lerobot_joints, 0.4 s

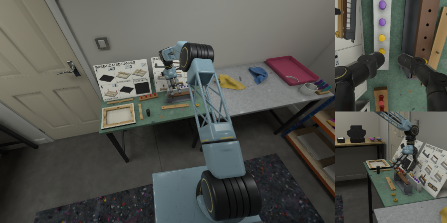R joints 1 67 13 57 -25 64 -168, 913 25 113, -9 -18 -98, -99 -8 11, 20, tips 0 -23 176, 30 121 161, 0 21 178, -30 124 158. Torso joints 607. Camera 14 193 954, 60 -8 -80, -14 -99 0
{"j1.pos": 1.2, "j2.pos": 67.4, "j3.pos": 13.2, "j4.pos": 57.5, "j5.pos": -24.7, "j6.pos": 64.3, "j7.pos": -168.1, "grip.pos": 13, "thumb_x.pos": 0.0, "thumb_y.pos": -22.9, "thumb_z.pos": 175.6, "index_x.pos": 30.3, "index_y.pos": 120.7, "index_z.pos": 160.6, "middle_x.pos": 0.0, "middle_y.pos": 20.6, "middle_z.pos": 178.1, "ring_x.pos": -30.3, "ring_y.pos": 123.5, "ring_z.pos": 158.0, "t1.pos": 606.6}

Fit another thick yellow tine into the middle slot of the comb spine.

{"j1.pos": 0.9, "j2.pos": 69.4, "j3.pos": 13.2, "j4.pos": 54.1, "j5.pos": -24.9, "j6.pos": 65.1, "j7.pos": -168.7, "grip.pos": 13, "thumb_x.pos": 0.0, "thumb_y.pos": -23.3, "thumb_z.pos": 175.6, "index_x.pos": 30.3, "index_y.pos": 125.8, "index_z.pos": 155.7, "middle_x.pos": 0.0, "middle_y.pos": 21.1, "middle_z.pos": 177.8, "ring_x.pos": -30.3, "ring_y.pos": 123.9, "ring_z.pos": 157.8, "t1.pos": 606.7}
